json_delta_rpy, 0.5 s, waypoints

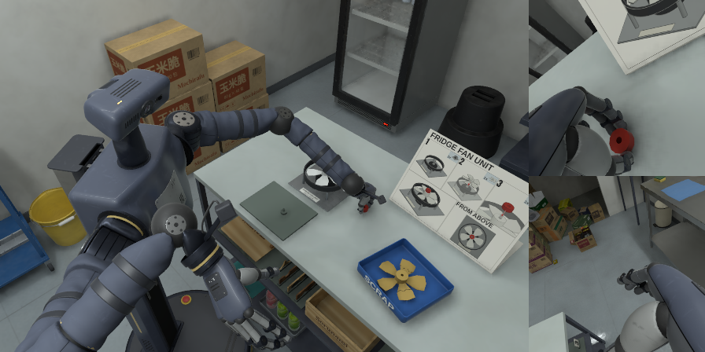R 470 -303 1320, 67 35 -66, 33 -93 -16, 96, tips 15 -12 123, 21 106 124, 4 106 125, -13 107 122, -28 104 102. L 637 414 819, 0 0 -100, -44 -90 0, 27, tips 15 -24 124, 24 -65 126, 6 -66 126, -10 -40 66, -22 -39 60. Base. Camera 551 -647 1961, -19 70 -69, 97 23 -4

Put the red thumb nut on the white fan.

{"right": {"position": {"x": -0.1, "y": -0.1, "z": 0.0}}, "left": {"position": {"x": -0.1, "y": -0.1, "z": -0.1}, "grip": 0.10, "thumb": {"thumb_x": 1.9, "thumb_y": -15.3, "thumb_z": -4.0}, "index": {"index_x": -0.9, "index_y": 7.5, "index_z": -2.6}, "middle": {"middle_x": 0.0, "middle_y": 7.2, "middle_z": -2.6}, "ring": {"ring_x": 0.0, "ring_y": 0.0, "ring_z": -3.0}, "little": {"little_x": 1.0, "little_y": 0.0, "little_z": -3.0}}, "base": {"forward": 0.1, "left": 0.0, "turn_left": 0.0}}
